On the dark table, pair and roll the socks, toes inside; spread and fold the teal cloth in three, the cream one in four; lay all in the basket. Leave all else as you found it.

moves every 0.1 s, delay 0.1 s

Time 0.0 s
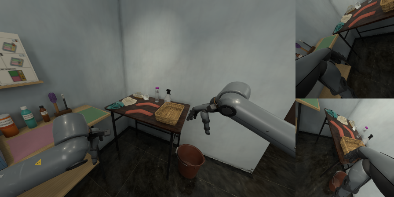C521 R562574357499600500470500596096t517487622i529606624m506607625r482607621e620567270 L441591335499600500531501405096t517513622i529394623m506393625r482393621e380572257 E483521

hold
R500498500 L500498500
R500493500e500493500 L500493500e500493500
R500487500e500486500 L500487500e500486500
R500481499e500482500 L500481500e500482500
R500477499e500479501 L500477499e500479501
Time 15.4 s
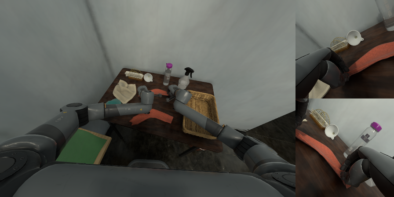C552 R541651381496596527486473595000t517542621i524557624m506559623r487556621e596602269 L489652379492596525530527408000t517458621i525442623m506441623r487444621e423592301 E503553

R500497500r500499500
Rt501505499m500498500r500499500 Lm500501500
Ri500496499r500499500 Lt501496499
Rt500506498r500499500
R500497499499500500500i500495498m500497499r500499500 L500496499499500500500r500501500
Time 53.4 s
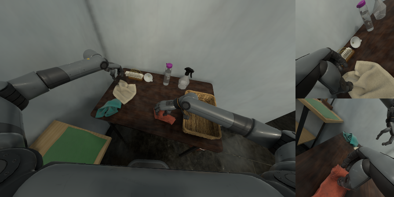C552 R521649335483599503403483519027t517525624i525568625m506569625r485569621e612584268 L442619394500600500444500417041t517482624i526424625m506424625r485424621e390557295 E503553

R505499499498500490500t500495500i500505500m500505500r500505500
R505497499498500489500t500499500i500501500m500501500r500501500
R503493498498500489500t500494500i501506500m500506500r499506500
R501488499498500489500t500498500i500501500m500501500r500501500
R498482500498500490500t500494500i501506500m500506500r499506500
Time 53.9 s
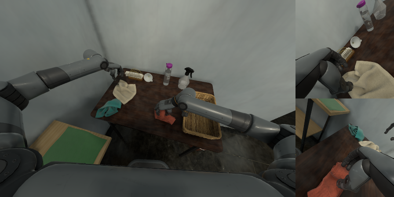C552 R524647334503600499402503519039t517519624i526575625m506575625r485575621e611582272 L442619394500600500444500417041t517482624i526424625m506424625r485424621e390557295 E503553

R496478501498500491500t500499500i500501500m500501500r500501500
R495478502498500493500t500494500i501505500m500506500r499506500
R496483501499500495500r500504500
R497490501500500497500
R499497500
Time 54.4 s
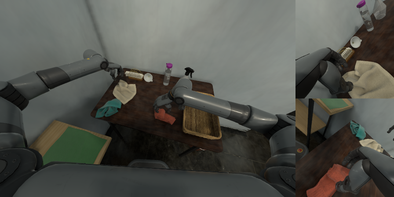C552 R522636335517598497403517519051t517513624i527580625m506581625r484581621e608577280 L442619394500600500444500417041t517482624i526424625m506424625r485424621e390557295 E503553

hold
hold
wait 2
R498502500i500501500
R496504501499499498500t500498500i500503500m500502500r500502500
R493508502499499496500
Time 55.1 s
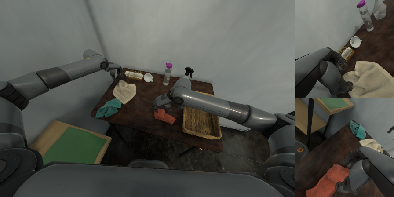C552 R521637335518598497403518519053t517512624i527581625m506581625r484581621e608578280 L442619394500600500444500417041t517482624i526424625m506424625r485424621e390557295 E503553

R490511503499499496500t500498500r500502500
R488514503499498495500t500497500i500503500m500503500r500503500
R489515503499498494500
R491516502500499496500t500497500r500503500
R494517501500499497500i500501500m500501500
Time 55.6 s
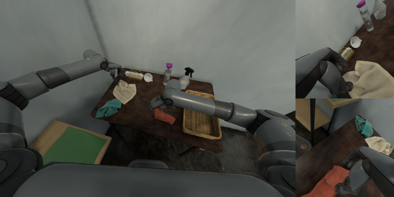C553 R516645336527596495405528516061t517508624i527585625m506585625r484585621e600582287 L442619394500600500444500417041t517482624i526424625m506424625r485424621e390557294 E503553

R497517500
R500516500
R501514500
R501511500t500501500r500499500
R501506500t500503500i500499500m500499500r501494500
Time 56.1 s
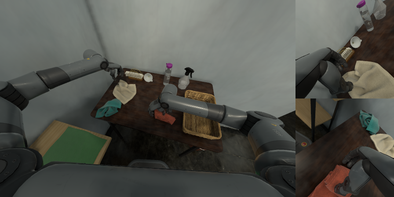C552 R515653336529596495406529515062t517507624i527586625m506586625r484586621e597585287 L442619394500600500444500417041t517482624i526424625m506424625r485424621e390557295 E503553

R501502500500500499500t500501500m500498500r500498500
Rt500501500m500499500r500496500
R502502499500500498500t500506500i500496500m500498500r500496500
R503502499500500497500t501511499i499493499m500496499
R504502499499500496500t501512499i499492499
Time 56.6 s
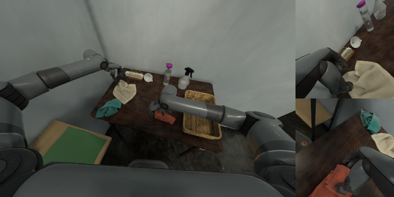C552 R516654336530595495406531515056t517512624i527584625m506584625r484580621e597585287 L442619394500600500444500417041t517482624i526424625m506424625r485424621e390557295 E503553

R504502500499500497500t501512498i499492499m500494499r500496500
R503501500500500497500t500510499i499492500m500493500r501494500
R502500499500500497500t500508499i499493500m500493500r501493500e499496504
R501500499499500497500t500506499i500494500m500494500r501494500
R502500500499500497500t500506499i500494500m500494500r501494500
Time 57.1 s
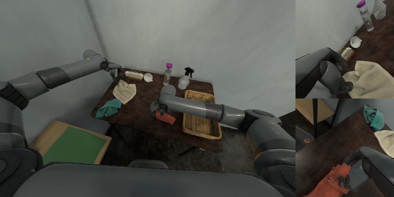C552 R518654336536593494408536515029t518527622i526571624m506574624r485573621e596584289 L442619394500600500444500417041t517482624i526424625m506424625r485424621e390557295 E503553

R502500500500500497500t500506499i500495499m500495500r500494500
R502501499500500497500t500505499i500495499m500495499r500495500
R502501499t500505499i500495499m500496499r500495500
R503501499499500498500m500496500
R503501499499500497500t500504499r500497500
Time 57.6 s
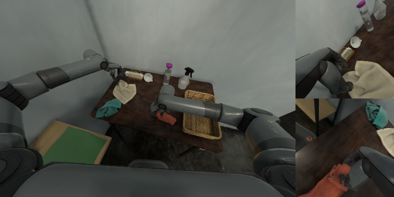C552 R519654336541591493410541514015t517534621i525564623m506566623r486564621e595584290 L442619394500600500444500417041t517482624i526424625m506424625r485424621e390557295 E503553

R502501500500500497500t500504500i500497500m500497500
R502500500500500497500t501505500i500496500m500497500r500498500
R503500500500500497500t501505499r500498500
R503501500499500497500t501506498i500495499m500496499r500497500
R502501500499500498500i500495499m500496499r500497500
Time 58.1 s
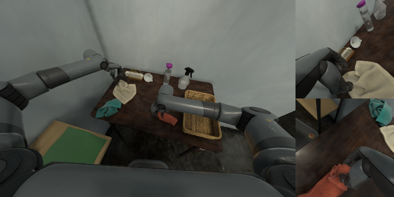C552 R520655336545589493412546514011t518536622i525562624m506564624r486561621e594583291 L442619394500600500444500417041t517482624i526424625m506424625r485424621e390557295 E503553

R502501499500500498500
R502501499500500498500t500506499
R502500499500500498500i500495499r500499499
R501500499500500498500m500497500r500498499
Rt501507498i500494499r500498500
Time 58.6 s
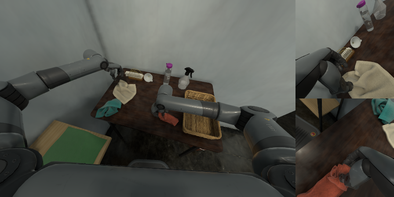C552 R521655335549587492414550514010t517535622i525561624m506562624r486559621e593583292 L442619394500600500444500417041t517482624i526424625m506424625r485424621e390557295 E503553

R501498500500500503500t501508498m500496499r500498500
R503496499501501506500m500496499r500498500
R505493498502502511500t501509498i500494498m500496499r500498500
R506489497503503516500i499493498m500496499r500498500
R506489496503504517500t501509497m500495499
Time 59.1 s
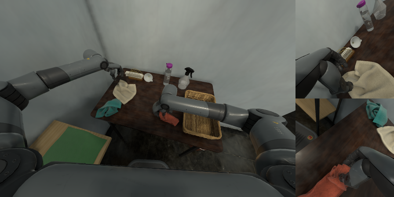C553 R522653335538592493409538517009t517536623i525560624m506561625r487557621e598583288 L442619394500600500444500417041t517482624i526424625m506424625r485424621e390557294 E503553

R506490496503504517500t501509497r500498500
R507492496503505517500t501510497m500495498
R508494495504505517500i499492498
R508497494505506517500
R508498494505506516500
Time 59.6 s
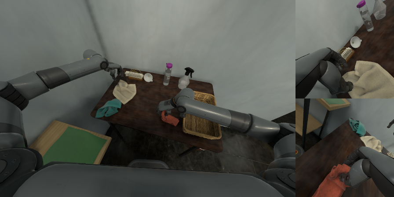C553 R525648333505600499404505527008t517536622i525560625m506560625r487555621e611581273 L442619394500600500444500417041t517482624i526424625m506424625r485424621e390557294 E503553

R509500494505506515500m500495498r500499499
R509501494505506516500t501510497
R508502493505506516500
R508501493506506515500r500499500
R508502494506506513500
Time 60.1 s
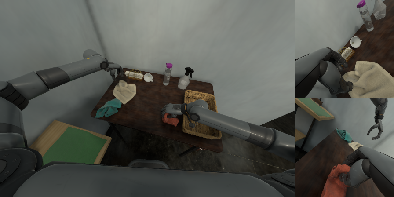C552 R529648330476597510411474536007t517536622i525560625m506560625r487554621e619578258 L442619394500600500444500417041t517482624i526424625m506424625r485424621e390557295 E503553

R507502496505505511500
R506501496502503506500t501509497
R504500497500502500500t501508498
R502500497498501497500t501505499i500495498m500497499r500502500
R502500498497500495500t500499500i500500499m500500499r499506500e502492506
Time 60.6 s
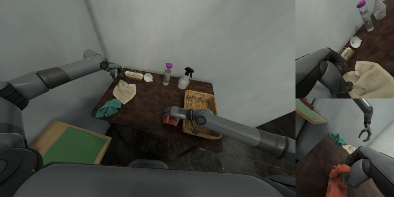C552 R532649328466593517417462541008t517536623i525560625m506560625r487554621e622575251 L442619394500600500444500417041t517482624i526424625m506424625r485424621e390557295 E503553

R502500498497499494500t500493501i501505500m500505500r499509500
R501499498497500494500t500496501i500502500m500502500r499506500
R502499498497500494500t500491501i501507500m500507500r499509500
R502499498497500494500t500497500i500502500m500502500r500503500
R502500498497500493500t500493500i501506500m500506500r499507500
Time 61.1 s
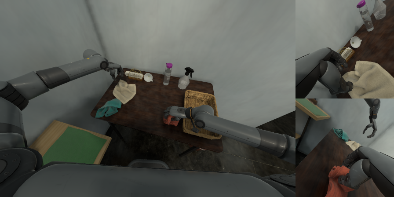C552 R533648326478597511413475543023t517527624i525566625m506566625r486566621e622573252 L442619394500600500444500417041t517482624i526424625m506424625r485424621e390557295 E503553

R502500498497500493500t500499500i500501500m500501500r500501500
R502500498497500493500t500494500i501506500m500506500r499506500
R503500498496500492500t500499500i500501500m500501500r500501500
R504499497495500491500t500494500i501506500m500506500r499506500
R504498496495500490500t500499500i500501500m500501500r500501500
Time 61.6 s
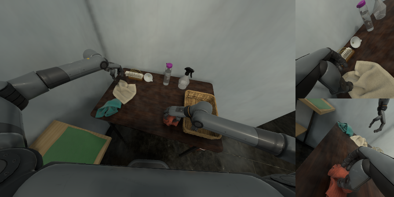C552 R536648325493600503411492544033t516522624i526571625m506571625r485571621e621574254 L442619394500600500444500417041t517482624i526424625m506424625r485424621e390557295 E503553

R503494497495500490500t500494500i501506500m500506500r499506500
R501488499495500490500t500499500i500501500m500501500r500501500
R498481501495500491500t500494500i501506500m500506500r499506500
R496477502496500492500t500499500i500501500m500501500r500501500
R496478503497500493500t500494500i501506500m500506500r499506500
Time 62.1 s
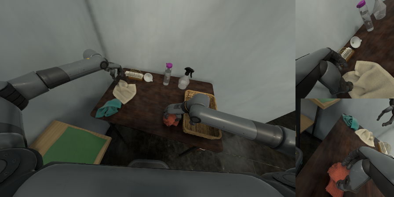C552 R536641324511599495411512544045t516517624i526577625m506578625r485577621e620573261 L442619394500600500444500417041t517482624i526424625m506424625r485424621e390557295 E503553

R496483502498500495500
R498490501498500497500
Rr500502500
hold
hold
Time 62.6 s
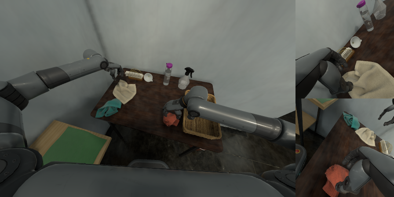C552 R535636325516598492412518544053t516512624i527581625m506582625r484582621e619572264 L442619394500600500444500417041t517482624i526424625m506424625r485424621e390557295 E503553

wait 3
R500500501501500501500t501499500i500501500m500501500
R500500501501501502500t501497500i500503500m500503500r500502500
R499501501502502503500t500495500i500505500m500505500r500505500
R499501501502502504500t500497500i500502500m500502500r500502500
R499501501503503505500t500493500i501506500m500506500r499506500
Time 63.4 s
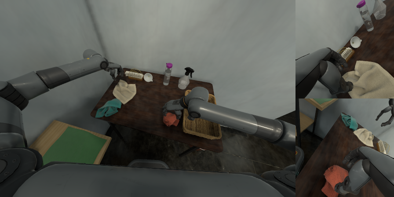C552 R535636325511599494412513546061t517508624i527585625m506586625r484586621e620572262 L442619394500600500444500417041t517482624i526424625m506424625r485424621e390557295 E503553

R498502502503503506500t500497500i500503500m500503500r500503500
R498504502503503506500t500492500i501508500m500508500r499508500
R499507502503503505500t500496500i500503500m500503500r500504500
R499513501502502504500t500493500i501507500m500507500r499507500
R499520500502502503500
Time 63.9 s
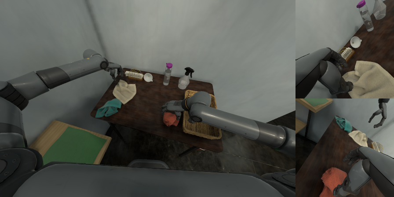C552 R534640327501600499414502551077t517500624i528593625m506593625r483594621e620574258 L442619394500600500444500417041t517482624i526424625m506424625r485424621e390557295 E503553

R500526501
R500529500
R500526499
R500521499
R500511500
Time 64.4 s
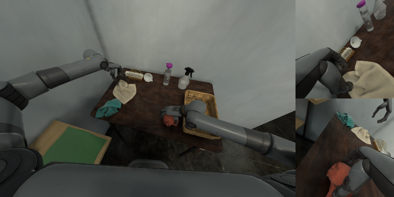C553 R534654327500600500415500552084t517497624i528597625m506597625r483597621e618582256 L442619394500600500444500417041t517482624i526424625m506424625r485424621e390557295 E503553

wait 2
Ri500499500m500499500r500499500
R500500500t500502500r500495500
Rt500500499r500499500
Rt500503500i500499500r500496500
Rt500500499m500499500r500500499
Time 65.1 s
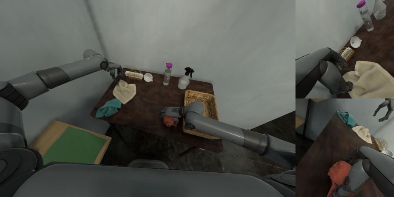C552 R534655327500600500415500552081t517499624i528595625m506596625r483593621e617582256 L442619394500600500444500417041t517482624i526424625m506424625r485424621e390557295 E503553

Rt500502501r500497500
Rt500507501i500497501m500498500r500498500
Rt500502500i500501500m500501500r500499500
Rt500506500i500498500m500499500r500499500
Rt500509500i500496500m500498500
Rt500512500i500494500m500496499r500499500
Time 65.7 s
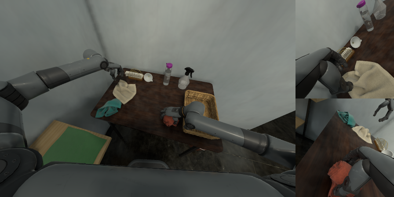C552 R534655327500600500415500552075t517503624i528594625m506595625r483591621e617582256 L442619394500600500444500417041t517482624i526424625m506424625r485424621e390557295 E503553

Rt500510500i500494500m500496500r500497500
Rt501508500i500493500m500494500r500495500
Rt501507499i500493500m500493500r501493500
Rt500506498i500494499m500493499r501493500
Ri500495499m500494499r501493500
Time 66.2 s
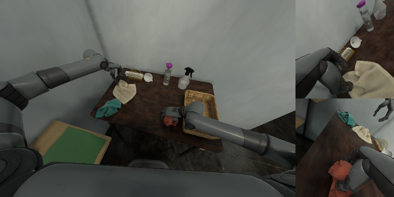C552 R534655327500600500415500552052t517517624i527584625m506587625r484586621e617582256 L442619394500600500444500417041t517482624i526424625m506424625r485424621e390557295 E503553

R500501500t500502500i500496500m500495500r501494500
Rt500499500i500499500r500497500
Rt500494501i500501500m500499501r500501500
Rt500491501i500503500m500501501r500503500
Rm500501500
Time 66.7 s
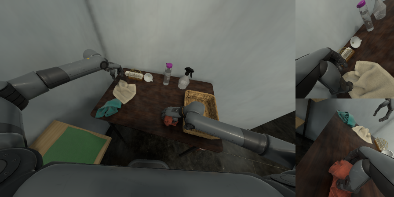C552 R534655327500600500415500552046t517518623i527580625m506581625r484580621e617582256 L442619394500600500444500417041t517482624i526424625m506424625r485424621e390557295 E503553

hold
Rt500501500i500497500m500497500r500498500
Rt500506500i500497500m500498500r501494500
Rt500511499i500495500m500497500
Rt500514498i500494499m500496499r500496500
